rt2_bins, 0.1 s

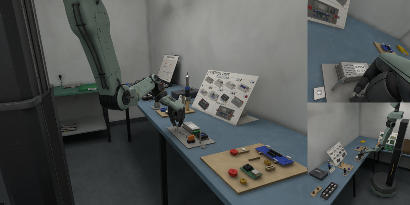R 473 290 841, 2 -3 -100, 76 -65 3, 0, tips 20 42 148, 22 69 150, 8 54 76, -14 52 67. Base. Camera 121 -662 1255, 22 93 -27, 97 -25 -5

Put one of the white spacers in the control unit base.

0 128 127 126 128 128 128 254 128 128 128 128 128 128 128 128 128 128 128 128 128 128 128
